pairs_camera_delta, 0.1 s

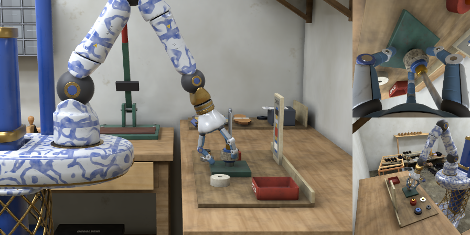R 151 115 1688, 40 90 17, 92 -40 -2, 73, tips 0 -45 147, 38 22 147, -38 22 147. Base. Camera 457, 0 -99 -16

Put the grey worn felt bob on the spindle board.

position x=+0 y=-2 z=+0 grip=-18 thumb thumb_x=+0 thumb_y=+12 thumb_z=+0 index index_x=-10 index_y=-6 index_z=+0 middle middle_x=+10 middle_y=-6 middle_z=+0 | base forward=+0 left=+0 turn_left=+0.0
